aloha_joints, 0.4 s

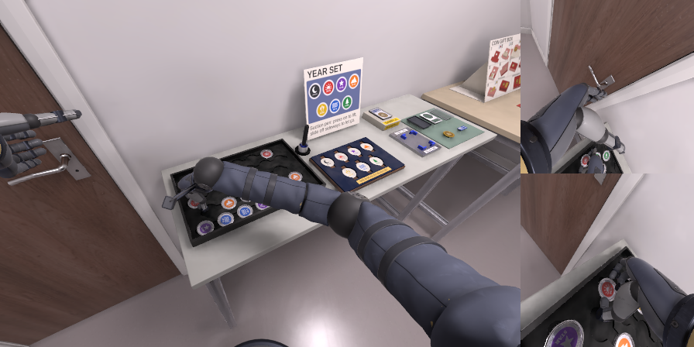R joints 59 2 -73 80 38 -66 31, 542 149 886, 0 0 -100, 74 67 0, 25, tips 16 19 106, 17 75 107, 7 44 66, -10 41 58, -21 41 53. L joints 79 74 -51 141 -129 103 -8, 483 321 1213, 89 -26 -37, -10 -91 40, 96, tips 15 12 123, 21 -106 124, 4 -106 125, -13 -107 122, -28 -104 102. Torso joints 712. Camera 130 -8 1425, 69 -7 -72, -10 -99 0
[1.384, 1.296, -0.897, 2.469, -2.244, 1.800, -0.143, 1.00, 0.015, 0.012, 0.123, 0.021, -0.106, 0.124, 0.004, -0.106, 0.125, -0.013, -0.107, 0.122, -0.028, -0.104, 0.102, 1.033, 0.035, -1.274, 1.395, 0.662, -1.147, 0.549, 0.26, 0.016, 0.019, 0.106, 0.017, 0.075, 0.107, 0.007, 0.044, 0.066, -0.010, 0.041, 0.058, -0.021, 0.041, 0.053, 0.712]

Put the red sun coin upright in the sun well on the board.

[1.384, 1.294, -0.897, 2.469, -2.245, 1.802, -0.142, 1.00, 0.015, 0.012, 0.123, 0.021, -0.106, 0.124, 0.004, -0.106, 0.125, -0.013, -0.107, 0.122, -0.028, -0.104, 0.102, 1.096, 0.058, -1.226, 1.472, 0.699, -1.259, 0.592, 0.11, 0.016, 0.025, 0.105, 0.017, 0.069, 0.106, 0.007, 0.044, 0.063, -0.010, 0.042, 0.056, -0.021, 0.042, 0.051, 0.712]
